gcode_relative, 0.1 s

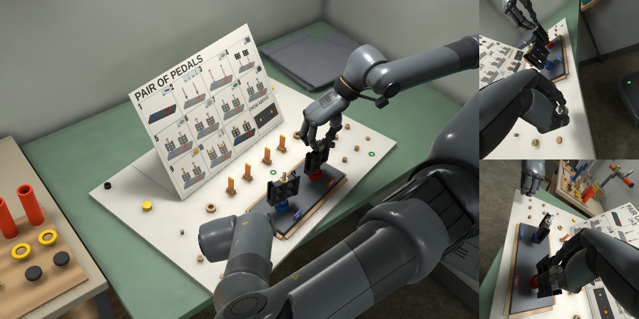R 444 -112 153, -1 0 -100, 51 86 -1, 15, tips 16 29 123, 25 60 124, 6 62 124, -14 43 56. L 384 220 78, 0 0 -100, -31 95 0, 17, tips 17 -29 124, 25 -61 125, 6 -62 125, -13 -41 59. Base. Camera -31 740 1045, 46 -54 -71, -76 -66 0

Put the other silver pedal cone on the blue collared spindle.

T1 G91 G1 X0.0 Y0.0 Z0.0 A0.0 B0.0 C0.0 S21.4
T1 M100 (thumb) 0.0 -2.0 0.2
T1 M100 (index) 0.1 2.3 0.2
T1 M100 (middle) 0.0 1.9 0.2
T2 G91 G1 X0.0 Y0.0 Z0.0 A0.0 B0.0 C0.0 S1.7
